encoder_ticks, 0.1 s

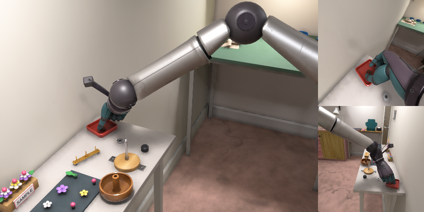R joints 18 67 24 60 99 -54 -37, 764 -191 29, 47 -4 -88, -9 -100 0, 15, tips 15 26 124, 15 68 126, 6 43 73, -9 40 66, -21 39 59. Torso joints 659. Camera 507 717 640, 7 -86 -51, -100 -8 0
2258,2810,2324,2728,3171,1434,1632,15,15,26,124,15,68,126,6,43,73,-9,40,66,-21,39,59,659

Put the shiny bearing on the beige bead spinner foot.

2263,2789,2334,2733,3182,1423,1613,15,15,25,124,14,68,126,6,44,74,-9,40,66,-21,39,60,659
